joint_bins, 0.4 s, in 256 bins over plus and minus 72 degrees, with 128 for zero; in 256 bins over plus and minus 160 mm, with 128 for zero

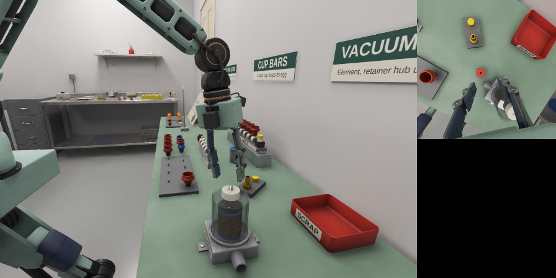R joints 8 33 12 94 -12 46 -42, 598 4 138, 15 -3 -99, 77 -62 14, 58. Torso joints 293. Camera 490 -461 366, 12 95 -29, 99 -12 0

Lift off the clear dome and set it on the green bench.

126 111 111 143 140 114 180 108 128
